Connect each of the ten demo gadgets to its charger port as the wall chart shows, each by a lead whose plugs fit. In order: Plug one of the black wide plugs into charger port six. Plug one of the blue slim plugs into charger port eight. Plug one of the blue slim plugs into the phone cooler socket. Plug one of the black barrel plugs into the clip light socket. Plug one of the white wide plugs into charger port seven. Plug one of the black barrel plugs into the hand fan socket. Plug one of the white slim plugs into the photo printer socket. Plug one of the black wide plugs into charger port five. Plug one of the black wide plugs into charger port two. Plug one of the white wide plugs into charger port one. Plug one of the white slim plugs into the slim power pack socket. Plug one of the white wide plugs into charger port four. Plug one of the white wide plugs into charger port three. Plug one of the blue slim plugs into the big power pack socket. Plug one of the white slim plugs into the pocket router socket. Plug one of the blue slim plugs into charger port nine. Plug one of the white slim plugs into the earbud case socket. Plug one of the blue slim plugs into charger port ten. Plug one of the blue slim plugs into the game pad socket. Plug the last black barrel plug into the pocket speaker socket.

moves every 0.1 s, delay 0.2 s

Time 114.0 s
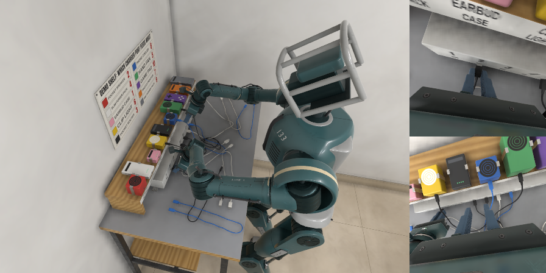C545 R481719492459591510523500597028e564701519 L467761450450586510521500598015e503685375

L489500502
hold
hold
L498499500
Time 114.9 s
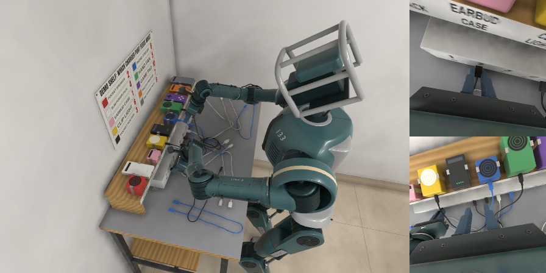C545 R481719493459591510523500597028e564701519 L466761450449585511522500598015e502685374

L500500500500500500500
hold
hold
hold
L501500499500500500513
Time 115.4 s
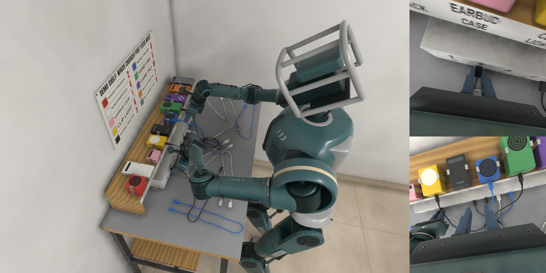C545 R481719493459591510523500597028e564701519 L466761450449585512522500598015e503685374

hold
L500499500
hold
hold
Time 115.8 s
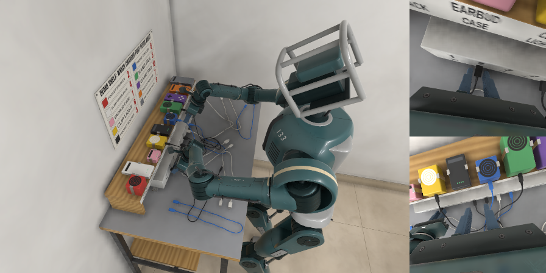C545 R481719493459591510523500597028e564701519 L466761449449585512522500598028e502685374

hold
R509502484500491500500 L509487497
R518504466500481501500 L515473492499500500500
R526506452500473502500 L509468476
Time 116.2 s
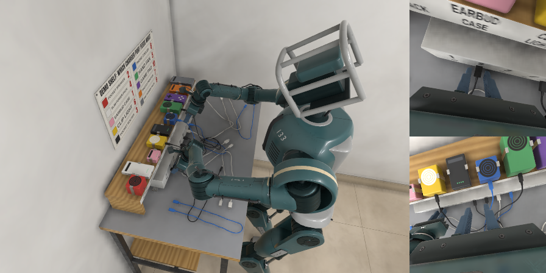C545 R482719490459591508519500598028e565702519 L467759449449585511522500598028e502684373

R529507446500469502500 L499473460500500498500
R530508443499467501500 L490476448
R530508443499467501505 L487478443499500498500
R531508443499467501500 L486478440499500498500
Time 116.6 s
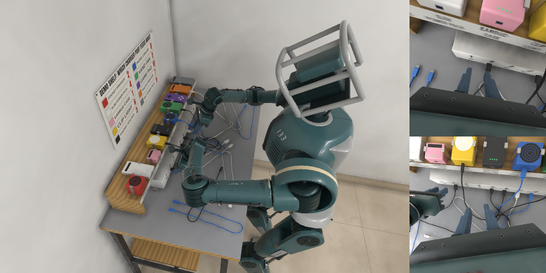C545 R494722469457590489476500597028e570705519 L468747435450586511522500598028e496675357

R531508443499467501500 L486479440499500497500
R531508443498467501500 L485479440499500497500
R531509444498468501500 L485479440499500497500
R531512444498470501500 L485478440
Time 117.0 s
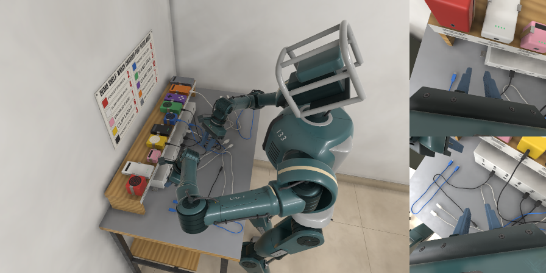C545 R508725445465588469433500575033e569709516 L462738410453588510522500597028e497667333

R530516445499472500500 L486479440499500498500
R529522447499476500500 L486479441499500497500
R528527449499481500500 L486479441
R527533452499485500500 L486479442499500498500
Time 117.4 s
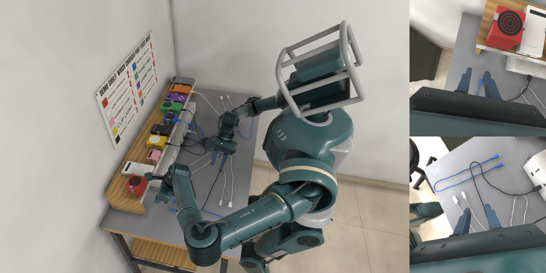C545 R521732422480587456409500542033e565715507 L456729384456589510523501597028e506661311

R525536456499488500500 L486480444499500498500
R519537468499491500500 L488483452500500498500
R513537480500494500500 L491487464
R507535491 L495493481499500499500
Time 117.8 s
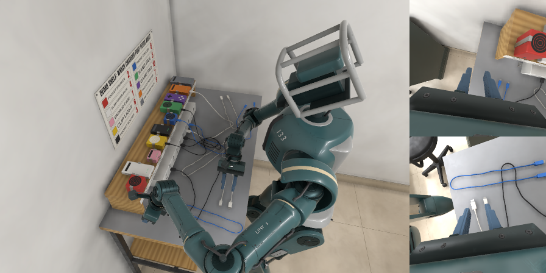C545 R531747404488587452403500524033e566722496 L450721362458590510523500597028e517658296

R502530498 L498498494
R500518501
R500507501
hold
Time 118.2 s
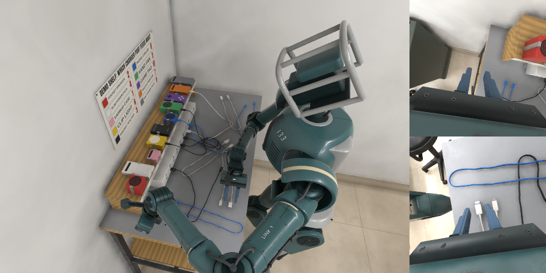C545 R532759401489587452402500522033e570725495 L449719357459591509523501597028e519658294

hold
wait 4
R500504501499499500500
R501509501
R501511501500499500500
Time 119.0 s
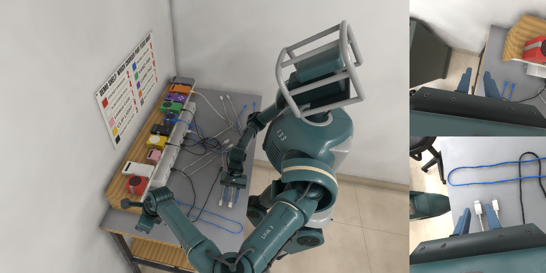C545 R532759401489587451402500522033e570725496 L449719357459591509523501597028e519658294

R500510500
R500507500
R501505500
R501504500
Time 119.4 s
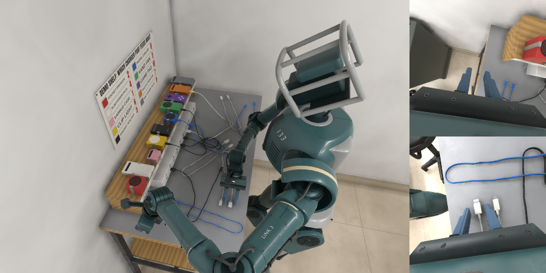C545 R532763401490587451402500521033e571725496 L449719357459591509523501597028e519658294

R500504500
hold
hold
R500502500500500500467
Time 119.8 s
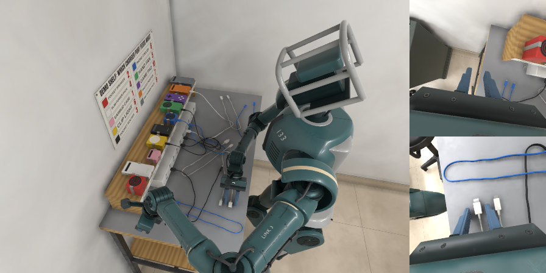C545 R533764401490586451402500521033e572726496 L449719357459591509523501597028e519658294

hold
hold
hold
hold
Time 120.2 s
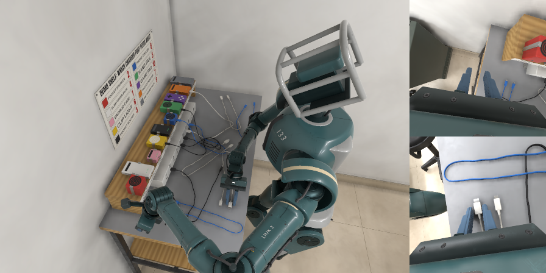C545 R533764402490586451402500521016e572726496 L449719357459591509523501597028e519658294

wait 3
R498485500
R496467501
R488452507
R480447514
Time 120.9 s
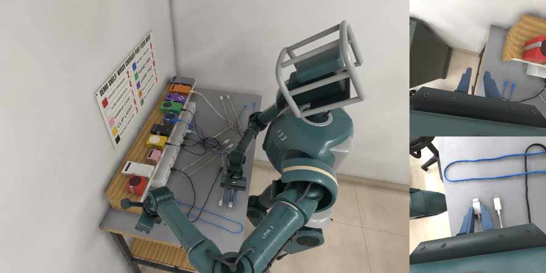C545 R532760402490586451402500521015e570725496 L449719357459591509523501597028e519658294

R475445519
R472445521
R471445522499500500500
R471445523
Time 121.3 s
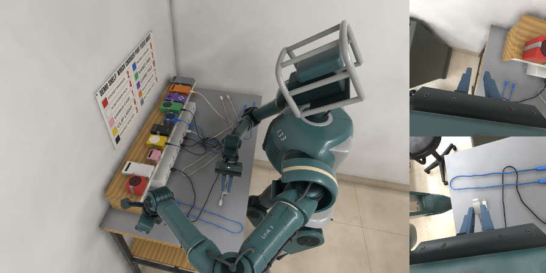C545 R524738408490587451402500521015e559716499 L449719357459591509523501597028e519658294

R471445523
R471449522500502500500
R467473520500510500500
R464499518500520500500
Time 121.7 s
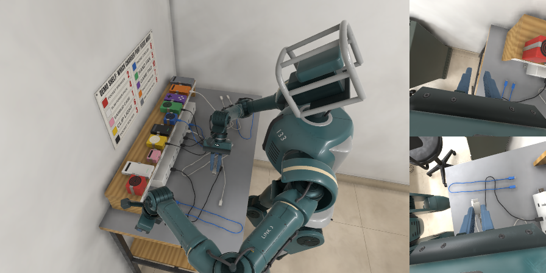C545 R512715418490586451402500521015e548704503 L449719357459591509523501597028e519658294

R469512513500529501500
R477512508500533501500
R483507504500535501500
R485502503500536501500e495508484
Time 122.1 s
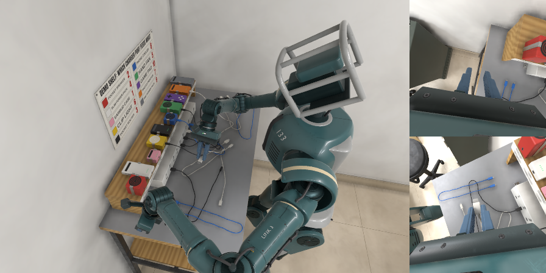C545 R499713424475586456414500550015e549704503 L449719357459591509523501597028e519658294

R486500502500536500500
R486502503500535500500
R485506503501535501500
R485513504501535500500
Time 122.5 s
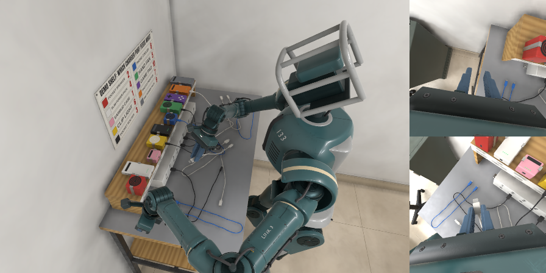C545 R492715426456586475450500587015e546707496 L449719357459591509523501597028e519658294

R485527504500534500500
R484541504500531501500
R485553504500524501500
R487560503500516500500
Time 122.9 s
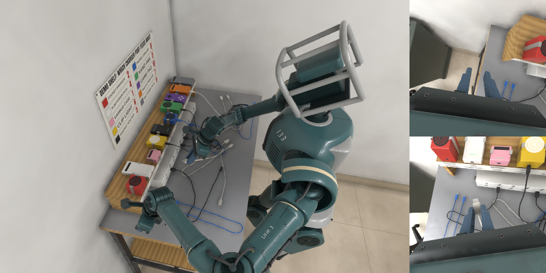C545 R485723427449586499498500600015e545712486 L449719357459591509523501597028e519658294

R489562503500510500500e514515493
R488558504501507501500e511511494
R484545505500505501500e505507494
R479533505
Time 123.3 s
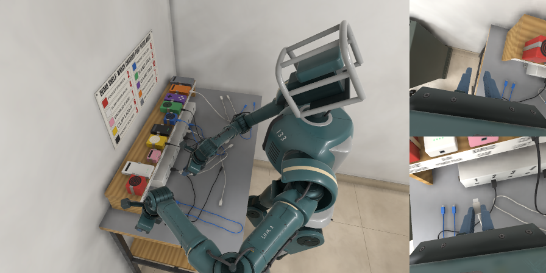C545 R479747428450586512522499598015e550718482 L449719357459591509523501597028e519658294

R476521506
R477513506
R485505504
hold
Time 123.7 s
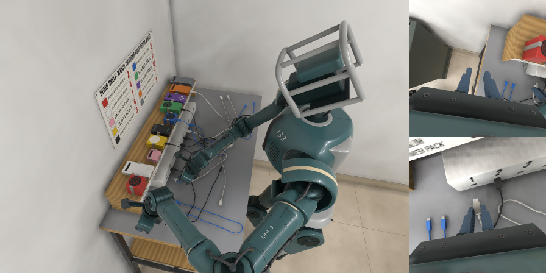C545 R470760431450586513525499597015e548718479 L449719357459591509523501597028e519658294

R500500500500500500500
hold
hold
hold
hold
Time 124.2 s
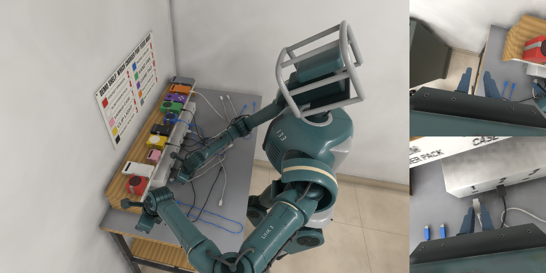C545 R468761431450586513525500597015e548718478 L449719357459591509523501597028e519658294

R497499502
R494498504500499500500
R493498504
R494500503
R495500501500500501500
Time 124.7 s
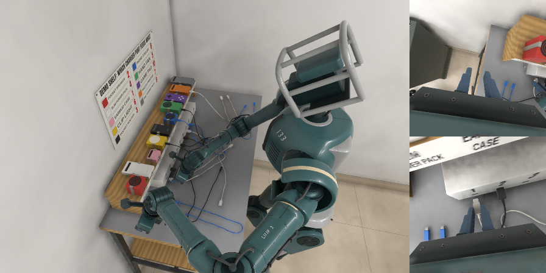C545 R466760432450586513524499597015e547717478 L449719357459591509523501597028e519658294

R495500501
R495500501
R494500501
R493500502 L500500500
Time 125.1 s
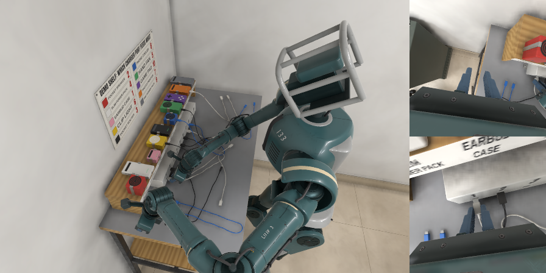C545 R464760433450585513524500597015e547716478 L449719357459591509523501597028e519658294

R491500502
R489500503
R489501503
hold
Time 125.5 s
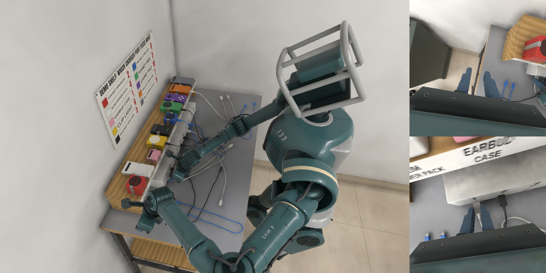C545 R462760433451586513524500597015e546716477 L449719357459591509523501597028e519658294

hold
hold
R498500501
R502500500
hold
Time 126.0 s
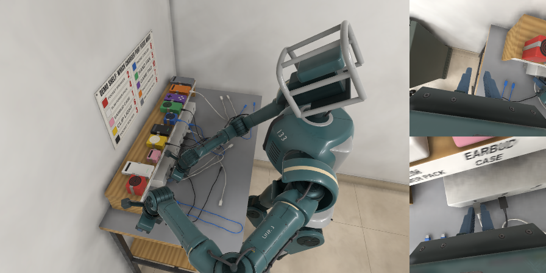C545 R462760433451586513524500597015e545715477 L449719357459591509523501597028e519658294

R502500499
hold
hold
R502500499500500499513
hold
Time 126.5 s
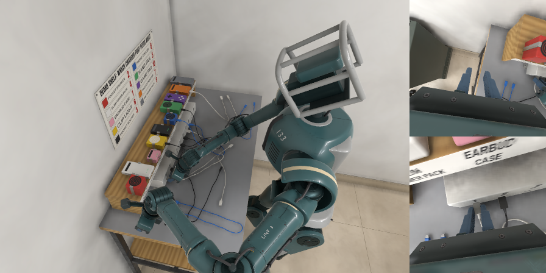C545 R462760433449585513524500597015e546716477 L449719357459591509523501597028e519658294

hold
hold
hold
hold
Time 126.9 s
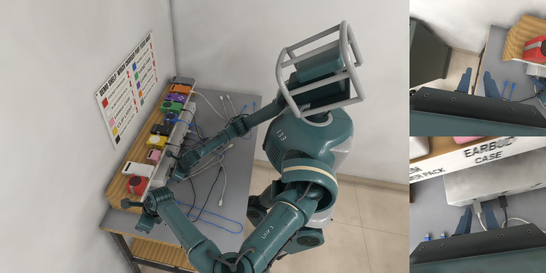C545 R462760433450586513524500597028e546716477 L449719357459591509523501597028e519658294

R507486499 L518500496
R513470497e499496510 L535500492
R513454497e494491509 L540499490
R508446499500501500500e490486507 L534500492
R504442508 L520501496
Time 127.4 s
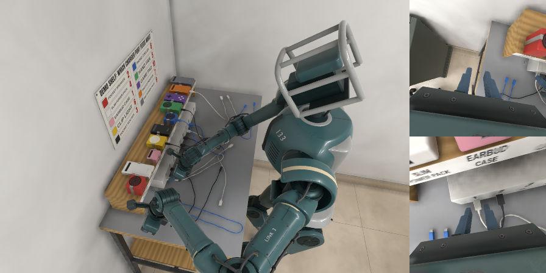C545 R466752432450586513524500597028e545714480 L458719354459591509523501597028e526659288

R504443520
R507457539499500498500
R511474555499500497500
R514486564 L500500500
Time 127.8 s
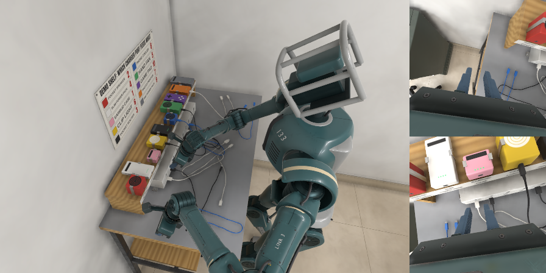C545 R469728438450586513524500597028e542708487 L465719353459591509523501597028e530659286

R515490565500500498500e526493547
R515492565499500497500
R514492565499500497500
R514492565500500497500
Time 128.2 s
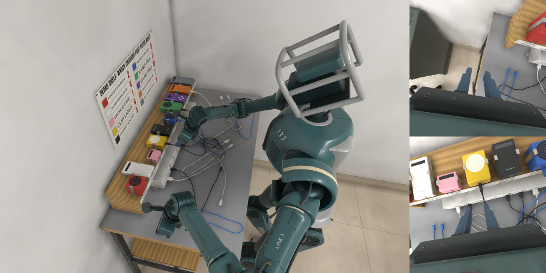C545 R474722464453587511524500597028e553706506 L465719353459591509523501597028e530659286

R514491565500500498500
R515492565500500497500
R514492563
R512494553499500498500
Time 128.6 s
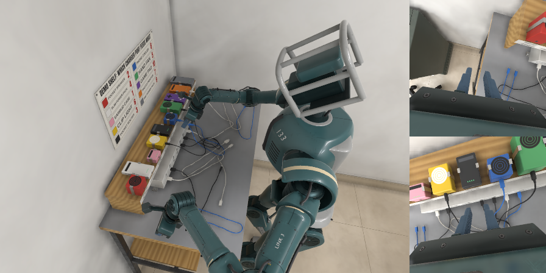C545 R480719492456589510523500597028e567701521 L465719353459591509523501597028e530659286

R509495540
R505497521500500499500
R502499507
hold
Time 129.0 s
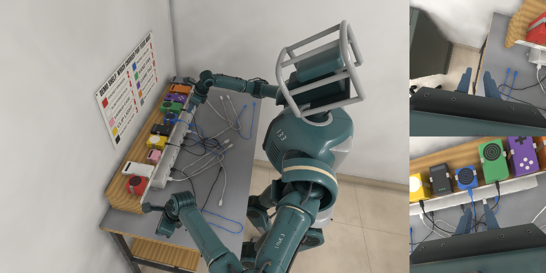C545 R485717512458590509523501597028e575696527 L465719353459591509523501597028e530659286

hold
hold
B500497500
B500492500
B500486500
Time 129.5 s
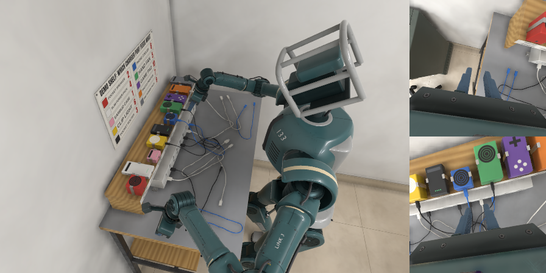C545 R485716513459591510523500597028e575696527 L465719353459591509523501597028e530659286

B500481500
B500476500
B500472500
B500468500
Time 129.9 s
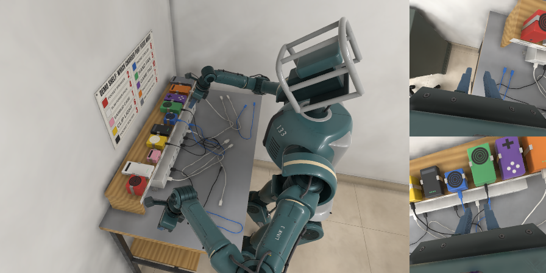C545 R487716520459591510523500597028e576696535 L467719360459591509523501597028e531659294

B500466500
B500464500
B500463500
B500463500
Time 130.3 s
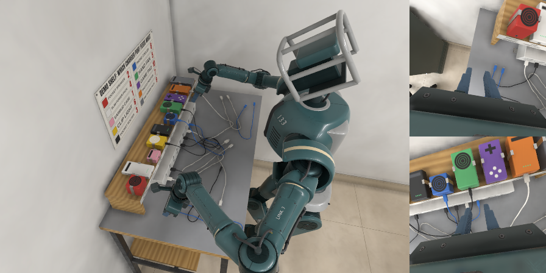C545 R490716534459591510523500597028e580696548 L470719374459591509523501597028e535659307

B500464500
B500466500
B500468500
B500471500
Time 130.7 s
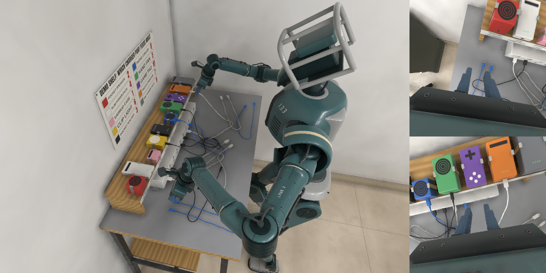C545 R494717549459591510523500597028e583696563 L474719389459591509523501597028e538659322

B500476500
B500481500
B500486500
B500491500
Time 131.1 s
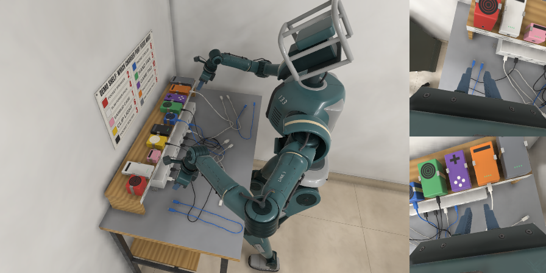C545 R496717559459591509523500597028e586696574 L476719400459591509523501597028e541659333

hold
hold
hold
hold
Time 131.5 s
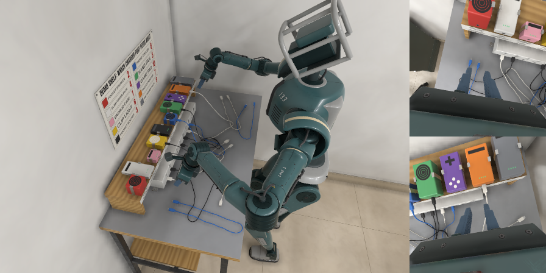C545 R497717561459591510523500597028e586696576 L477719402459591509523501597028e541659335

hold
hold
L501501502501500499500
L502501509504499498500
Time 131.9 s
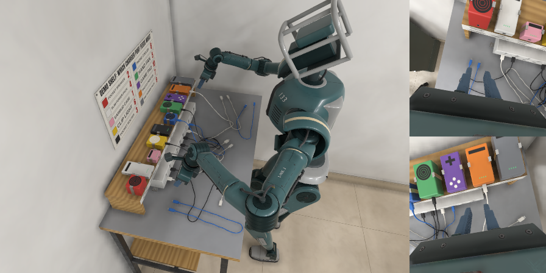C545 R497717561459591510523500597028e586696576 L477719402459591509523501597028e541659335

L505502517508497497500
L508503526511496495500
L511503534515495492500
L514502542518493489500
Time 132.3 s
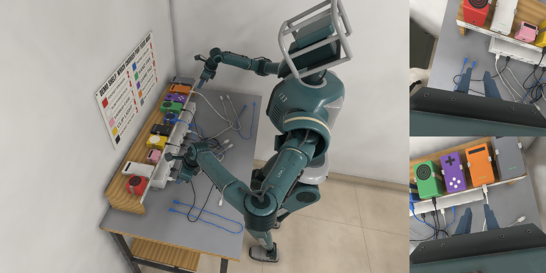C545 R497716561459591510523500597028e586696576 L479720408463591517519490598028e539659336

L519501549521491485500e487500510
L522498556524489482500e485499512
L525494560526486478500e484501514
L529489564527484473500e482505517
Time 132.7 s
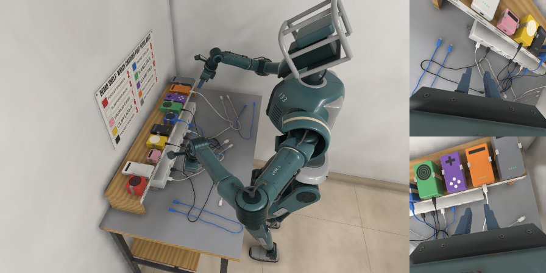C545 R497716561459590510523500597028e586696576 L487720429478589540501459591028e534660341

L530483567528482469500e481505518
L531478568528480464500e481506520
L530473567527479459500e481506521
L527468565525478454500e481510524
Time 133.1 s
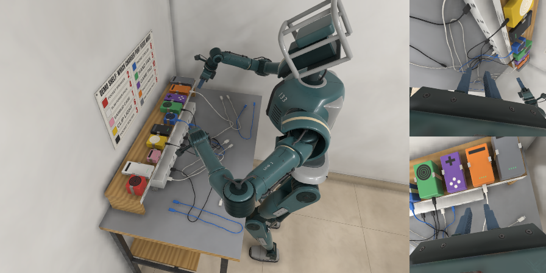C545 R497716561459590510523500597028e586696576 L499714456500572569456438565028e526661348

L523465562523476449500e482512525
L518464559521476445500e482512529
L512465554518476441500
L506469550515476438500
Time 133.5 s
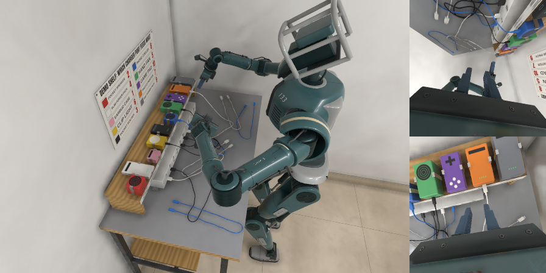C545 R497716561459591510523500597028e586696576 L509699482513539591406476524028e518665360

L501475546513477436500
L498484542510478435500
L495493537507479435500
L495502533504480435500
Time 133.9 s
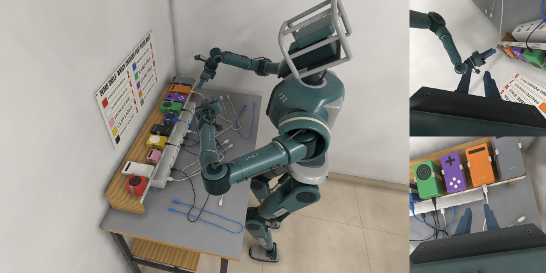C545 R497717561459591510523500597028e586696576 L511689502504513599421562495028e512672373

L498512530502480436500
L503520527499481439500
L508526523496482442500
L513529519495483445500
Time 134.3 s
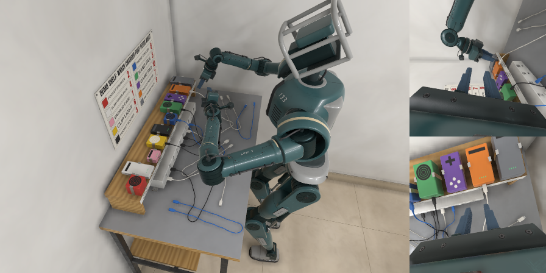C545 R497717561459591510523500597028e586696576 L510693515487515598506599486028e510678386

L518532515493484449500
L523532512491485454500e502512525
L527530509490486458500e502508524
L529527506490488463500e503508521
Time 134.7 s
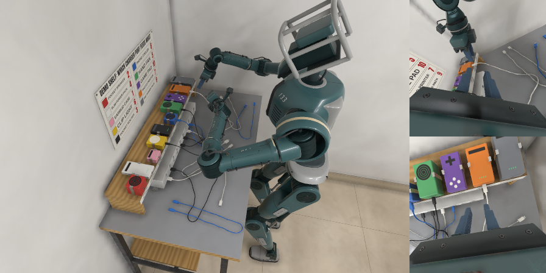C545 R497717561459591510523500597028e586696576 L517706522484537591575565487028e510685398

L528523503490490468500e504508518
L527520501490491473500e504508516
L524516500491493478500e503505513
L520512499493494483500e502504510
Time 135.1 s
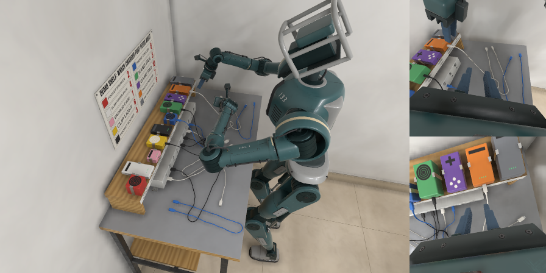C545 R497717561459591510523500597028e586696576 L529716524493556582598520495028e512689406

L515508499495496488500
L510505499496498492500
L505502500
hold
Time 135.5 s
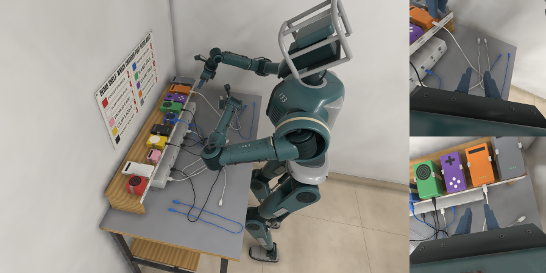C545 R497717561459591510523500597028e586696576 L536720523499564577600501500028e513690409

hold
L500500498499501500500
L500503491497508500500
L501507482494516501500
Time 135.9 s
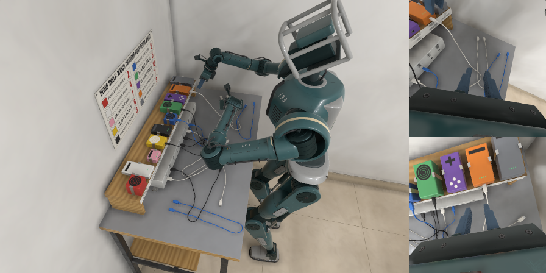C545 R497716561459591510523500597028e586696576 L537720523500565576600500500028e513690410

L501510475491523502500
L502511470489527503500
L502512468488529504500
L503515467489530505500
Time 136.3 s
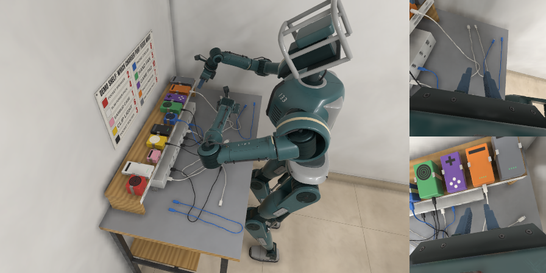C545 R497717561459591510523500597028e586696576 L537724513520574565595501470028e509680404

L503524466490529505500
L503534466491526506500
L503543471493519505500
L502548477496512504500
